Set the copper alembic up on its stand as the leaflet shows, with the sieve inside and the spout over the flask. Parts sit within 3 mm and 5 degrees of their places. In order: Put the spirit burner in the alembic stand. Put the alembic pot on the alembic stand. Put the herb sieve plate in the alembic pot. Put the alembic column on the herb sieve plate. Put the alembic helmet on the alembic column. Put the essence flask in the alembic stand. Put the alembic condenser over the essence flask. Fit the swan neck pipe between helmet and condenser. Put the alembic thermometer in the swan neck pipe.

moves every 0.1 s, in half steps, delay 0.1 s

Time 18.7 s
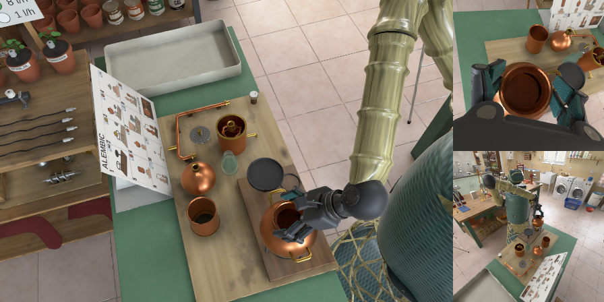C558 R523718336441579517527500596089e591624431

R501514497
R502512499
R503510501
R503508501
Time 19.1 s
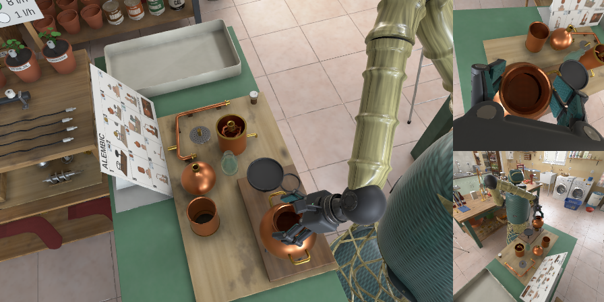C558 R523722336441579518528500596089e589625430

hold
hold
R500500500
hold
R500502500500502500523
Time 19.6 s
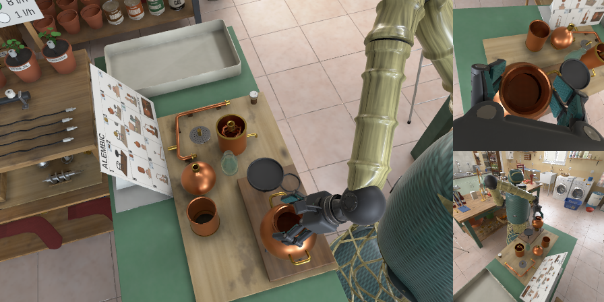C558 R523723336441579517528500596089e589625430

hold
R500502500500500500500
R500500500
R502496499
